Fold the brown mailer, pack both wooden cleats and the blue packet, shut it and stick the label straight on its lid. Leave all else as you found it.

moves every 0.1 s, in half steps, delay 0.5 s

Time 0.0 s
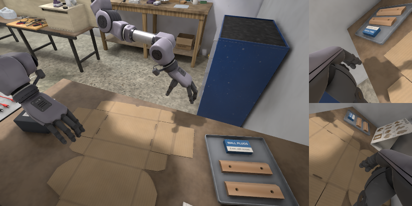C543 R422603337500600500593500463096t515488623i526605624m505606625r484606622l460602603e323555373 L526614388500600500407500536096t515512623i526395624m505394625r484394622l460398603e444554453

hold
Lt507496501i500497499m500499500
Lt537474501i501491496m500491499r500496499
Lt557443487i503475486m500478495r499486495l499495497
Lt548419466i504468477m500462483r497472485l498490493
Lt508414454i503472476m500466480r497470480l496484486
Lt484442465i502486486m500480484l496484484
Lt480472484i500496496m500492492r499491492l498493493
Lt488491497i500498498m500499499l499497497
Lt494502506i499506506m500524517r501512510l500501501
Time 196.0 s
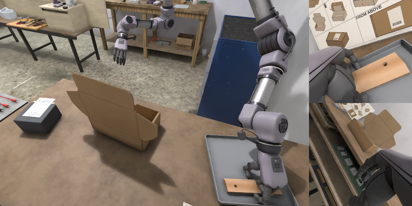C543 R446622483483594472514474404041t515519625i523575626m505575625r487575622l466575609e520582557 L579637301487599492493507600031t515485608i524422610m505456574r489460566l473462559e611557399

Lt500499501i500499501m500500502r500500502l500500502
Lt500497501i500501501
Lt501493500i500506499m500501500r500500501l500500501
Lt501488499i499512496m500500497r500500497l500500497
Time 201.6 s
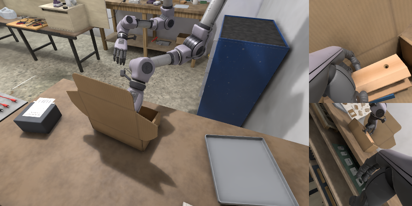C543 R446622483483594472514474404041t515519625i523575626m505575625r487575622l466575609e520582556 L467622362484599498531507595025t515481609i523428609m505455563r488457556l472460551e546577438

L500508500t501496499i500503499
Lt500500501i500499500
Lt500501500
Li500499500
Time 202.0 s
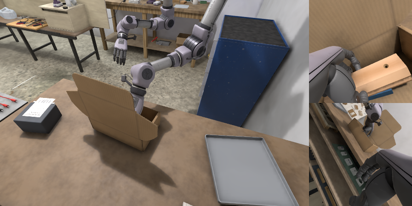C543 R446622483483594472514474404041t515519625i523575626m505575625r487575622l466575609e520582556 L467628362484599498531507595025t515481609i523428609m505455563r488457556l472460551e546578438

Lt500502500i500499500
Li500499500
Lt500504501i500497500
Li500497500
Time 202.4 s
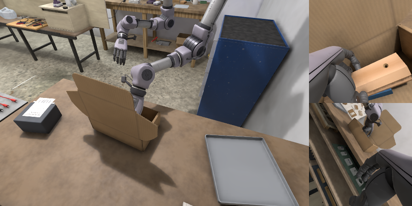C543 R446622483483594472514474404041t515519625i523575626m505575625r487575622l466575609e520582556 L467628362484599498531507595026t515482609i523427609m505455563r488457556l472460551e546577438

Lt500502501i500497501m500500501r500500501l500500501
Lt500499500i500499501m500501505r500501505l500501504
Lm500502507l500501504
Lt501499499m500501507r500501505l500501505
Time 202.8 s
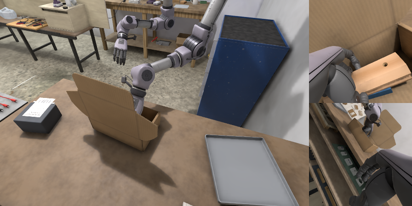C543 R446622483483594472514474404041t515519625i523575626m505575625r487575622l466575609e520582556 L467629362484599498531507595029t515484609i523425609m505455563r488457556l472460551e546578438

Lm500500506r500501505l500501504
Lr500501505l500501504
L500498500r500501503
L500486500m500500501
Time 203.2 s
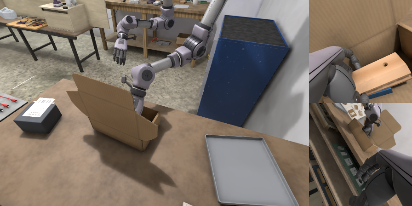C543 R446622483483594472514474404041t515519625i523575626m505575625r487575622l466575609e520582556 L467629362484599498531507595032t515486610i524422610m505456566r488458559l472461553e546578438

L500472500
L500456503
L501444504
L503432506
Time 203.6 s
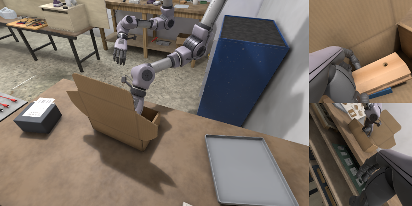C543 R446622483483594472514474404041t515519625i523575626m505575625r487575622l466575609e520582556 L467629362484599498531507595031t516486609i524422610m505457573r489460565l473462559e546578438

L506424508
L522432518
L540446527
L552454533
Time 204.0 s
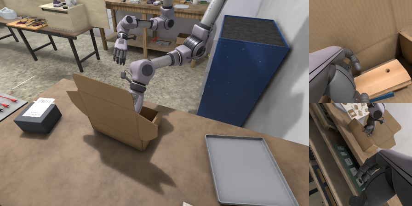C543 R446622483483594472514474404041t515519625i523575626m505575625r487575622l466575609e520582556 L467622362484599498531507595031t516486609i524422610m505457574r489460566l473462559e546578438

L547458529
L530472518
hold
hold
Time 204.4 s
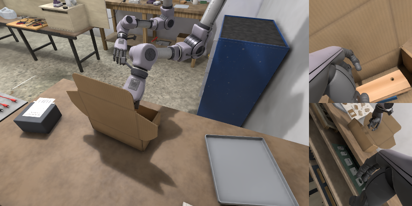C543 R446622483483594472514474404041t515519625i523575626m505575625r487575622l466575609e520582556 L471607365484599498531507595031t516486609i524422610m505457574r489460566l473462559e546578441

hold
B501500501
B503499508
B507497520
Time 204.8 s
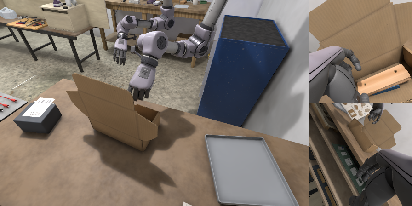C543 R446622483483594472514474404041t515519625i523575626m505575625r487575622l466575609e520582557 L479600370484599498531507595031t516486609i524422610m505457574r489460566l473462559e551580447

B512496535
B517494549
B520493559
B523493567
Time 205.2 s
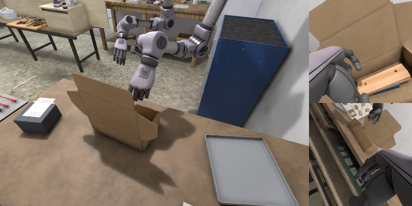C543 R446622483483594472514474404041t515519625i523575626m505575625r487575622l466575609e519582556 L479600370484599498531507595031t516486609i524422610m505457574r489460566l473462559e551580447

B525493573
B526492574
B525492574
B524492571
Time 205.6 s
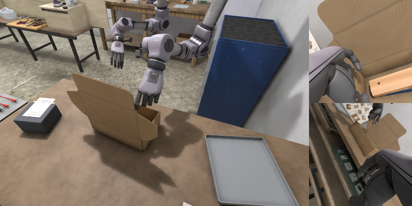C543 R443622470486594470525474407041t515519625i523575626m505575625r487575622l466575609e510582552 L488600361484599496520507598031t516486609i524422610m505457574r489460566l473462559e552580445

B522493564
B519494554
B515495542
B510497529
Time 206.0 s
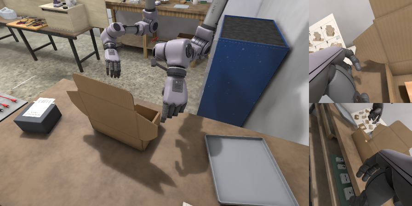C543 R442622444493595468544474414041t515519625i523575626m505575625r487575622l466575609e490582539 L509600347485599493499507600031t516486609i524422610m505457574r489460566l473462559e553580443

B504499514
hold
hold
hold
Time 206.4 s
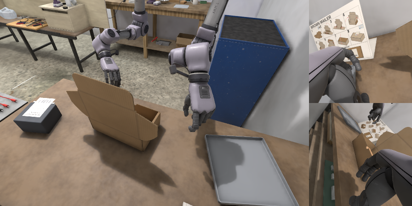C543 R445622422499595467559474424041t515519625i523575626m505575625r487575622l466575609e474582523 L528600339487599491481507598031t516486609i524422610m505457574r489460566l473462559e554580441

hold
hold
hold
Lt500500501i500499501
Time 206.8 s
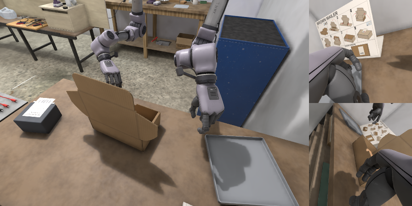C543 R447622418500595467562474426041t515519625i523575626m505575625r487575622l466575609e471582518 L533600338487599490477507597031t516486609i524422610m505457574r489460566l473462559e555580441

Lt500502505i500496507
Lt500509512i501487513
Lt500520514i502479513
Lt500523508
Li501489500
hold
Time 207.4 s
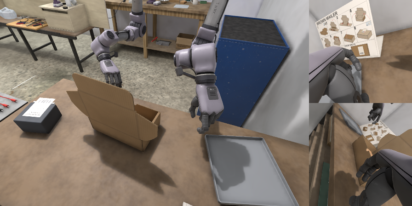C543 R446622418500594467562474426041t515519625i523575626m505575625r487575622l466575609e471582518 L533600338488599490477507597031t516486609i524422610m505457574r489460566l473462559e555580441

hold
hold
Ri500501500
Rt500495501i501506501m500494497r500498499
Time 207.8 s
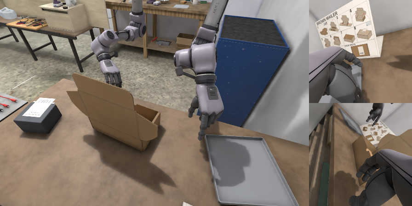C543 R446622418500594467562474426041t515519625i523575626m505575625r487575622l466575609e471582518 L533600338487599490477507597062t515506624i525399626m505457574r489460566l473462559e555580441

Rt500485501i502516501m500481485r501483491l502491498
Rt500476500i502524500m500471466r502470474l506471487
Rt500476498i502522498m500477460r502471457l507465469
Rt500484497m500490468r501484458l504476457
Rm500498487l501492467
Rm500500494
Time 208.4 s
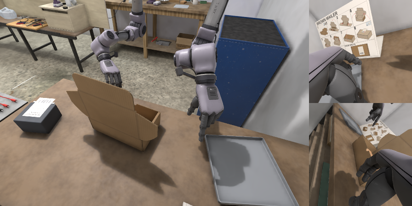C543 R446622418500594467562474426045t515515625i523579627m505570623r487573621l466575609e471582518 L533600338487599490477507597071t515512623i526395625m505457574r489460566l473462559e555580441

Rr500500496l500500495
Rl500500498
hold
hold
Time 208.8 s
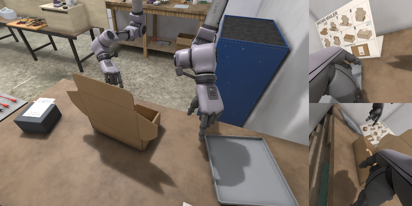C543 R446622418500594467562474426070t515489623i526604625m505543578r489540572l473537569e471582518 L533600338487599490477507597071t515512623i526395625m505457574r489460566l473462559e555580441

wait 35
R482474466497488503500t500503501i500498501 L496500499496516499500i500501500
R466450431495476509500t500505501i499496501 L493500496490530496500t500497501i500504501
R454434412493472510500t500509502i499493502m500500499 L490498493487538496500t500496501i500505501
R459436416495472509500t500519503i499484503m500500497r500501498l500500498 L491496495489538497500t500496501i500505501
R459438419493472507500t500502500i500503499m500501500r500501500l500500499 L493498502489538497500t500495500i500504500
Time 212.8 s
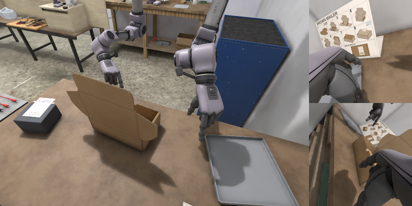C543 R446622418500594467562474426072t515488623i526605625m505543575r489540566l473537560e471582518 L533600338487599490477507597071t515512623i526395625m505457574r489460566l473462559e555580441

R459438419492472509500t500499499i501506498m500500501r500500501l500500501 L490496499489536497500t500494501i500505501
R457438417492472509500t500496498i501510497l500500501 L490496499489536497500t500479503i499520502m500500498r500500498l500500498
R457436415490472507500t500502499i500503498 L491496497489538497500t500498500i500501500m500500501r500500501l500501500
R459438416490472507500t500503500i500499498 L493494499489538497500t499501499i500498499m500500501r500500501
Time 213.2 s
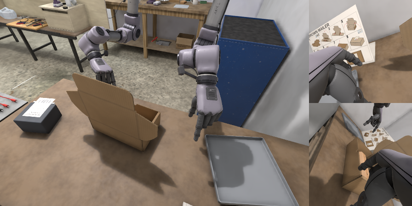C543 R440612404500593464574475438059t515495625i525596627m505543574r489540566l473537560e462582505 L531600337488598486499514599065t515509624i525400626m505457574r489460566l473462559e558581442

R457438417490472507500t500504500i500498498 L490494499489538497500i501494498l500500501
R457438420492474506500t500508501i500502500m500500499r500500499 L489494500489538497500t500500499i500500499
R459442424490474504500t501525499i499486501m500500497r500500497l500500498 L489494500487538499500t500498499i500503499
R475462451494484503500t500501500i500499499m500500501r500500501l500501500 L489494497487538499500t500497500i499504500
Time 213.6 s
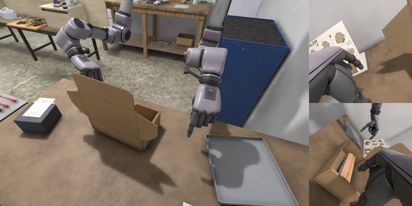C543 R431599387503591459587477456055t515499624i525594628m505543574r489540566l473537560e450577484 L529599337486597482525521594045t515495626i524414628m505457573r489460565l473462558e564582442

Ri500499497m500500501r500500501l500500501 L490494499489538497500t500495500i499505500
Rt500498500i501504500m500500501r500500501l500500501 L489494500490536496500t500490500i499510500m500500499r500500499l500500499
Rt500495499i500500499 L487492499489536497500t501477499i498522498m500500497r500500497l500500498
R499500499499500501500t500496500 L484492496487538496500t500501500i500499500m500499500r500500501l500500501
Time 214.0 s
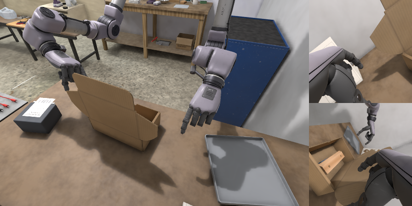C543 R422586369508588454595479476048t515506625i525594627m505543574r489540566l473537559e439563462 L527598336483596477551528582051t515499625i525408626m505457574r489460566l473462559e571582440

Rt500495500 L487492496487538496500t500505500i501494500m500500501r500500501l500500501
L486492497490536496500t500511500i501488501
L484490496489536497500t500504500
L483492495489538497500i500498500
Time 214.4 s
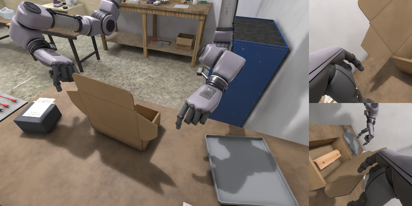C543 R420583365510588453596479481042t515510625i524589627m505543574r489540566l473538560e436556454 L524596336479594474571533562038t515490624i524418626m505457574r489460565l473462559e578581436

L484492493487538496500
L481490493489538495500
L481488493490538496500
L480488492489538497500
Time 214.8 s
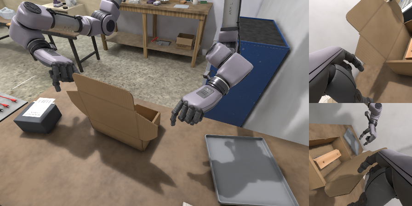C543 R420583365509587452596479481046t515505625i524588625m505543574r489540566l473538560e436556454 L521594335475593472586535538041t515492625i524415626m505457574r489460566l473462559e582579430

L480488492489536497500
L476486493489536497500
L473484491489538497500
L469484489490538496500
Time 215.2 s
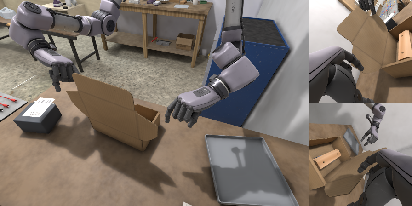C543 R420583365509587452596479481046t515505625i524588625m505543574r489540566l473538560e436556454 L517593334470591471594534509042t515493625i524415626m505457574r489460566l473462559e583576422

L467482488490538496500
L464480488490536496500
L460480487487536496500
L453480485487536496500
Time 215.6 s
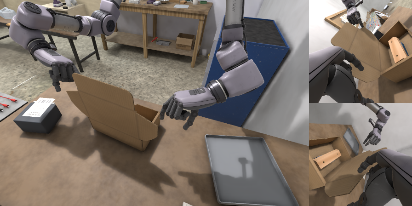C543 R420583365509587452596479481046t515505625i524588625m505543574r489540566l473538560e436556454 L512590332464589472593532481042t515493625i524414626m505457574r489460566l473462559e579572413

L453482485489534495500
L467486491493522496500
hold
hold
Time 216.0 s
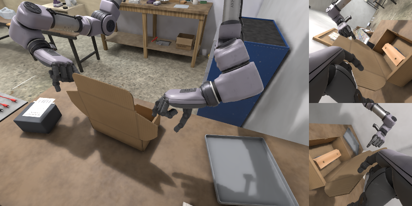C543 R420583365509587452596479481046t515505625i524588625m505543574r489540566l473538560e436556454 L504586330459588476584527454042t515493625i524414626m505457574r489460566l473462559e570566403

hold
R501516493507506496500i500497500 L494518494510494496500i500501500
R501532487514512491500t500504500i500495500 L487536493518488493500t500499500i500503500
R504528487514508491500i499495500 L487530496515490495500t500494500i499507500m500500498r500500499l500500499
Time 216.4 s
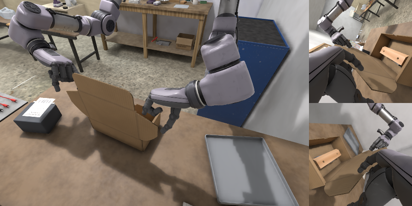C543 R420583365509587452596480481046t515505625i524588625m505543574r489540566l473538560e436556454 L496583328456587478574521436042t515493625i524414626m505457574r489460566l473462559e558557395

R504512493507502493500i500495500 L491510497508498500500t500499500i500502500m500500501r500500501l500500501
R504504496503498491500t500503500i500495500 L494502500506502503500t500498500i500503500m500500501r500500501l500500501
R503502497501498493500t500504500i500495500 L496500501506502503500t500497500i500504500
R504500499501498493500t500507500i500495500 L494500503507502504500t500493500i500505500
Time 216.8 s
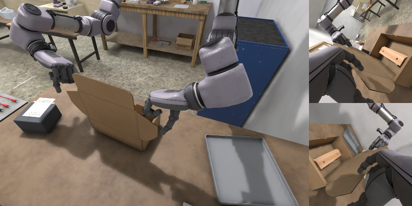C543 R420585364510589455595478478046t515505625i524587625m505543574r489540566l473538560e437556454 L496586327459589481576522439042t515493625i524415626m505457574r489460566l473462559e557556395

R506500497501498493500t500501500i500497500 L494500503507504504500t500499500m500500499r500500499l500500499
R506500497501498493500t500504500i499493500m500500498r500500499l500500498 L496500501504504504500t500494499i499508499m500500497r500500497l500500498
R504500499501498493500t500506499i499492499m500500497r500500497 L496500501506502503500t500501500i500501500m500499500r500501500l500500499
R504500501503502494500t500510499i499489498m500500497l500500497 L497500506507494501500t500498500i500503500m500500501r500500501l500500501
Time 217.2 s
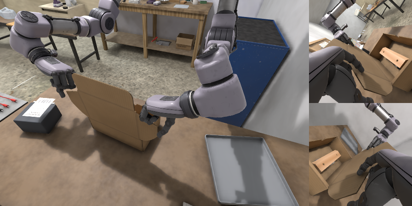C543 R422588363515590460593473475038t515509625i523580625m505543574r489540566l473538560e436553451 L494588327459590487577526442037t515490625i523420626m505457574r489460566l473462560e555554393

R504500501506510494500i499493499m500500497r500500497 L497500506510484498500t500496500i500502500l500500501
R506500503510522493500t501510499i499491499m500500497r500500497l500500498 L500502508513474496500
R507500504513532493500t501509499i499492499m500500497l500500498 L500500508514468494500t500495500i500502500
R506500506514536494500t501509499i499491498m500500497r500500497l500500498 L500500508514466494500t500495500
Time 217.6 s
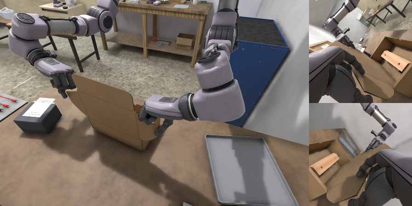C543 R423588362520590461592469476029t515514625i523573625m505543573r489540565l473538558e435551449 L493588328456590492575531442027t515484624i523427625m505457573r489460565l473462559e554552391

R506500506515536493500t501508499i499492498m500500497l500501498 L500500508514464494500t501496500i500503500
R506500506515536493500t502505499i500495499m500500497r500501497l500501498 L502500507515464493500t502492499i500508499m500500498r500500498l500500498
R506500506514536494500t502503500i500498500l500500498 L503500508515464493500t502487498i499512497m500500497r500500497
R507500507513536493500t502501500i500501500m500500501r500500501l500499500 L503500508513464496500t502487498i499512497m500500497r500500497l500500497
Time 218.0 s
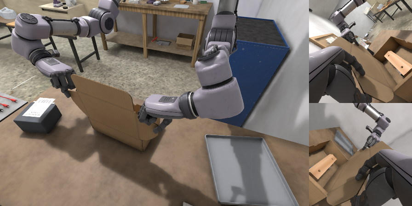C543 R424588363520591463587466465016t514523624i522565625m505544569r489540561l473538556e436553451 L493588329459591493583533455025t514482624i523429625m505457574r489460566l473462560e556555394

R507500510510536490500t502499501i501505501m500500506r500499506l500499504 L502500510514464500500t502489498i499509498m500500497r500500497
R506500511507536487500t502498501i501507501m500500509r500499508l500500506 L502500513514464503500m500500497r500500497l500500498
R509500511507538484500t502499501l500500506 L503500514516464504500i499507499m500500497r500500497l500500498
R510502510505536486500t502499501i500504501m500500504r500500503l500500503 L503500514514464505500t503493499m500500497r500500497l500500498
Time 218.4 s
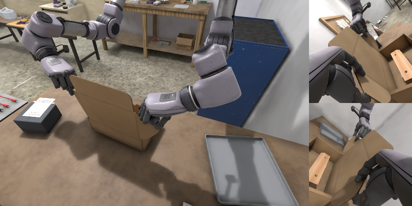C543 R425588364516594469573467440011t514527623i522561624m505544565r488541558l473539553e441561457 L493588331466594494593532482020t513479624i522432625m505457573r489460565l473462558e557562401

R513500510504536484500t502501501i500501501 L502500516514464508500i499508498m500500497r500499497l500499498
R517500511500536483500t502501500i500501500 L498500523513464510500t504492499i499510497m500500497l500499498
R521500512498532484500t502505499i499495499m500500499 L495500526510470510500l500500498
R524498509491516495500t503510498i499490498m500500497r500500497l500500498 L491498524497486509500t504495499i500505498m500500501r500500501l500501500
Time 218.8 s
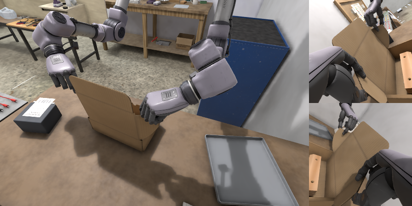C543 R426588366516594471552467421014t513526624i522566625m505543572r489540564l473538557e446567462 L494588334467594495594533509009t512471623i522437625m505456569r489460561l473462556e558568408

R523496502486498509500t503511497i499489497 L488496519482506505500t503500501i500497501m500500506r500501505l500501504
R523494497482484519500t503506499i500495499r500500499 L485494516472518503500t503506501i501490502m500500506r500502507l500500506
R525494497481478523500t501498500i500503501m500500501r500500502l500500501 L482492516470522502500t502504501i501492502m500500506r500501506l500500505
R525494497479476524500t501490501i501511502m500500503r500500503l500500502 L483496517469524501500t502506500i501492501m500500504r500500504l500500503
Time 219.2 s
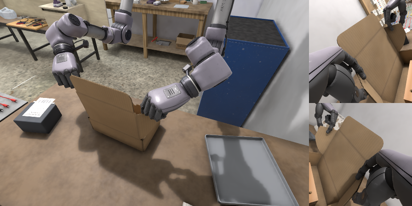C543 R429588368520593468526464410014t513527624i522568626m505543574r489540566l473538559e453572469 L494588337463593496586536536006t512469623i522440624m505456565r488459558l473461553e559573418

R524496498479476524500t501494501i501506502 L483496517469524501500t502501500i500498500m500500503
R521498498485480519500t502494501i501505501 L486498514476520502500t502501500i500498500
R518502498490484513500t502501500i500499500 L488500513484516499500t501497500i500502500
R516504498493488507500t502503500 L489504512490512499500t501493499i500503499
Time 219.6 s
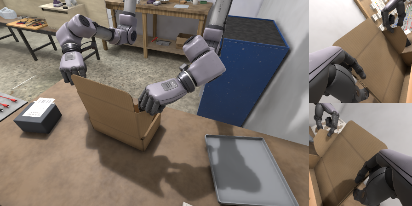C543 R434587369514590460532457415003t514533623i522559624m505543572r489540564l473538558e459576472 L491587341459590485586543527012t514474624i522436625m505457571r489461563l473462557e558576425

R514506500496490504500t501503500i500498500 L489506509494510500500t501488498i500507498m500500498r500499498l500500498
R511506500499490504500i500499500 L492508509497508500500t501485497i499509497m500500497r500500497
R510506498499492504500t501506499i500495499m500500498r500500499l500500499 L494504506496506499500t501492498i500504499m500500497r500500497l500500497
R506504500t501510498i499491498m500500497r500500497l500500497 L497502506499504499500t501492498i500503499m500500497r500500497
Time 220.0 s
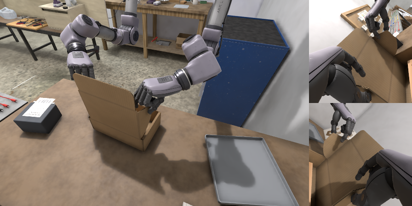C543 R438586368507586450551454428018t514523625i522568626m505543574r489540566l473538559e462576473 L488586344456586475588547504021t515480625i522432625m505457574r489460566l473462559e558577427

R501506504t501508498i499494498m500500497 L501504504500502500500t500497500i500499501m500500497r500500497l500500498
R499504504t502508498i500495498m500500497r500500497l500500497 L504504501t501495499i500501500m500500497r500500497l500500498
R497502503t501503499i500501500m500500497r500500497l500500498 L506504500t500499500i500499501m500500497r500500497l500500498
R496502504t501505499i500499500m500500497r500500497l500500498 L506504500t501497499i500502499m500500497r500499497l500499498
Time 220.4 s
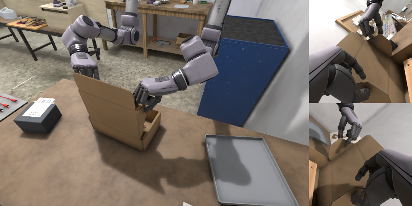C543 R441587368507585448559454433015t514524625i522566626m505543574r489540566l473538559e463576473 L486588346455585474589546496007t515471623i522440623m505457572r489460564l473462557e557577427

R496502504t501505499i500498500m500500497r500500497l500500498 L506504500t501497499m500500497r500499497l500499498
R497502503t501508499i499495499m500500497r500501497l500501498 Lt501493499i500505499m500500497r500499498l500499498
Rt501507499i499495499m500500497r500501497l500501498 Lm500499498r500499499l500499498
Rt501507499i500496499m500500497l500501498 Li500503500m500499498r500499499
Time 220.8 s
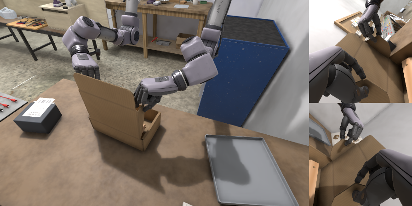C543 R441588369507585448559454434004t514531623i521557623m505543570r489540562l473538556e463577474 L486588346455585474589546494004t515467623i522441623m505457568r489460560l473462555e557577428

Rt501507498i500497499r500501498 Lt501495499i500503500m500499499r500499499l500499499
Ri500497499m500501498l500501499 Lt501495499i500503500r500499499
Rt501503500i500500501r500502499 Lt501494498i500503499
R503500503497498500500m500501499l500501499 L501500501499500501500t501496499i500502499
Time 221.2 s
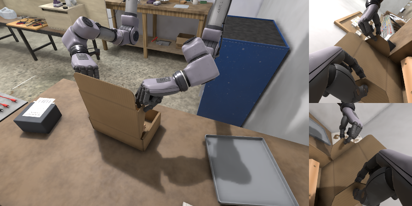C543 R441589369507585448559454434000t515535623i521554623m505543566r489540558l473538553e462577474 L487589346455585474589545494000t515464622i521444623m505456564r488459557l473461552e558577428

R507510515486498500500i500499500 L509510514490502510500t501496499
R513522532475496501500t501505499i500498500 L516520529483504520500t501499500i500499501r500500501
R515530542467494499500t501506498i500497499 L523530539481506526500t501500500i500498501m500500502r500501502l500500501
R512532539466492498500t501506498i499495498 L522532535481508529500t501499500i500500501
R511536535465496496500t502506498i500494497 L522534532482506530500t501497500i500502500m500500501
